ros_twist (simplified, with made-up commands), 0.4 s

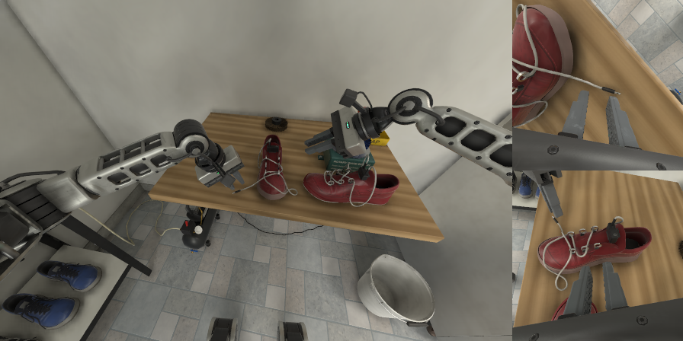R 504 -127 148, 26 70 -66, 94 -2 35, 15. L 456 80 42, 24 -33 -91, -36 85 -39, 24. Base. Camera 121 4 432, 71 3 -71, 5 -100 0

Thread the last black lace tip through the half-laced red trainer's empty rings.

right_twist: {linear: {x: 0.000, y: 0.000, z: 0.000}, angular: {x: 0.00, y: 0.00, z: 0.00}}
right_gripper: {position: 0.015}
left_twist: {linear: {x: 0.014, y: -0.015, z: -0.002}, angular: {x: 0.73, y: -0.05, z: -1.78}}
left_gripper: {position: 0.024}
cmd_vel: {linear: {x: 0.000, y: 0.000}, angular: {z: 0.000}}
